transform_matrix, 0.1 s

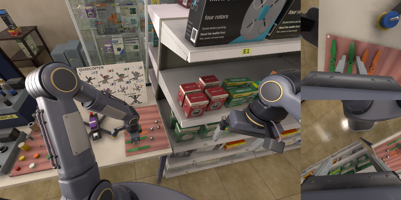R 307 -205 305, 0 0 -100, 0 100 0, 110. L 376 186 14, 0 0 -100, 85 53 0, 28. Base. Camera 51 18 701, 68 16 -72, 23 -97 0
right matrix: -1.000 0.000 -0.002 0.307 0.000 1.000 0.000 -0.205 0.002 0.000 -1.000 0.305; gripper: 0.110
left matrix: -0.525 0.851 -0.003 0.376 0.851 0.525 -0.003 0.186 -0.001 -0.004 -1.000 0.014; gripper: 0.028
base: 0.000 0.000 0.000

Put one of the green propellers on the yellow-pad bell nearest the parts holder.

left matrix: -0.525 0.851 0.005 0.377 0.851 0.525 -0.001 0.186 -0.004 0.004 -1.000 0.014; gripper: 0.025
